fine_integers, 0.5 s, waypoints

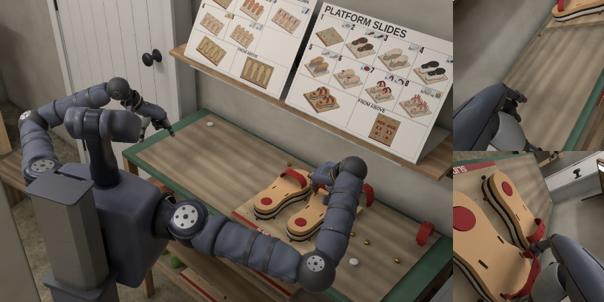R 445 -492 900, 39 -14 -91, 35 94 1, 83, tips 15 0 125, 23 99 126, 6 96 125, -10 43 55, -22 42 50. L 492 110 922, 0 0 -100, -64 77 0, 63, tips 15 6 124, 15 -100 125, 6 -43 74, -10 -41 66, -22 -39 60. Base. Camera -837 -717 1991, 74 32 -59, 39 -92 -1
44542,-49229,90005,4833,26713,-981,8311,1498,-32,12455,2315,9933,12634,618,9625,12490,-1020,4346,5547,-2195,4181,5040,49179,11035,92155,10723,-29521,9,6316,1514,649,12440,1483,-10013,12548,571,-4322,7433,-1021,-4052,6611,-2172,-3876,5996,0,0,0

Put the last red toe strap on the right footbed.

44542,-49229,88805,4834,26721,-975,6856,1472,1254,12545,2325,9631,12706,631,8875,12493,-1047,4286,5556,-2128,4133,5086,49188,11054,92064,10724,-29519,11,6421,1434,717,12462,1487,-10012,12557,619,-4362,7371,-1023,-4055,6585,-2118,-3876,5952,4,0,4
